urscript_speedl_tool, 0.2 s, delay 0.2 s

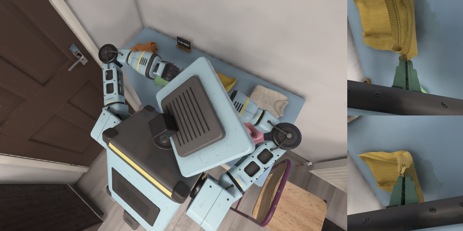R 125 797 426, 18 90 40, -57 43 -70, 3. L -10 794 522, 33 90 29, -74 44 -51, 2. Base. Camera 1746, -10 92 38, 99 10 0

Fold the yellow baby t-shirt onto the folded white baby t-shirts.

speedl(in_tool([0.006, 0.110, 0.039, -0.24, 0.02, -0.01]), a=5) # right
rq_move(246) # right
speedl(in_tool([0.033, 0.102, 0.036, -0.23, 0.08, 0.14]), a=5) # left
rq_move(247) # left
set_base([0.000, 0.000, 0.00])
